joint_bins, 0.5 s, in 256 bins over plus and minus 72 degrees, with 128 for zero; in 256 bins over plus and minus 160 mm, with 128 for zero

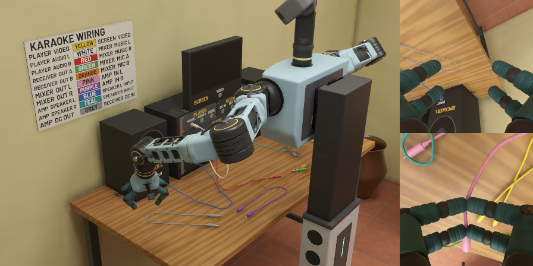R joints 60 102 -103 104 86 -47 65, 267 -528 87, 1 0 -100, 46 -89 0, 0, tips 19 -5 108, 19 7 108, -19 6 107, -19 -7 107. L joints 83 122 -105 119 94 -55 -127, 291 485 192, 27 -16 -95, 51 86 0, 57, tips 19 36 119, 19 -37 119, -19 -37 119, -19 36 119. Torso joints 814. Base. Camera -705 1323 1015, 61 -67 -41, -74 -67 -1

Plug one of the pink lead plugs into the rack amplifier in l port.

130 141 145 144 131 109 45 0 128 129 128 128 127 127 128 127 127 128 129 127 128 128 128 128 128 128 128 131 128 128 128 128 128 128 128 128 128 128 128 128 128 128 128 128
